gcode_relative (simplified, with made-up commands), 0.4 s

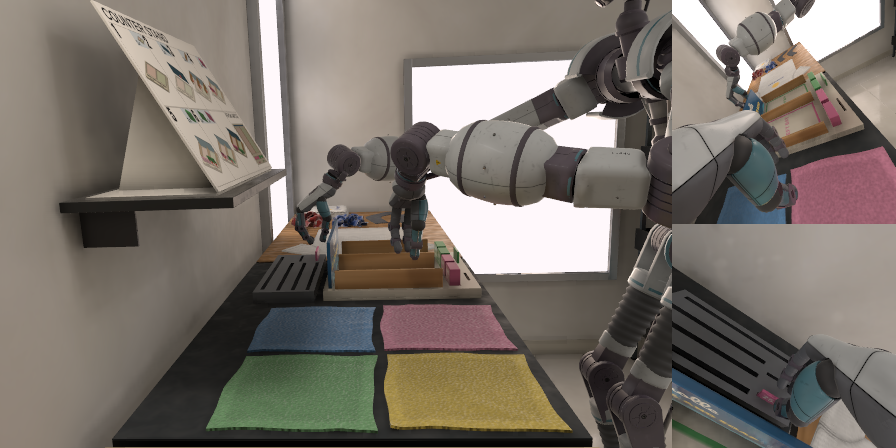R 899 -195 98, -10 0 -99, 99 0 -10, 16, tips 21 40 153, 30 76 155, 6 77 154. L 644 253 163, 1 1 -100, -25 97 0, 47, tips 21 -24 153, 30 -91 155, 5 -92 155. Base. Camera 724 1413 434, 7 -98 -18, -100 -6 -4

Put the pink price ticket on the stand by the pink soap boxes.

T1 G91 G1 X-0.1 Y0.2 Z-2.6 A0.0 B0.0 C0.0 S16.3
T2 G91 G1 X0.0 Y0.0 Z0.0 A0.0 B0.0 C0.0 S47.0
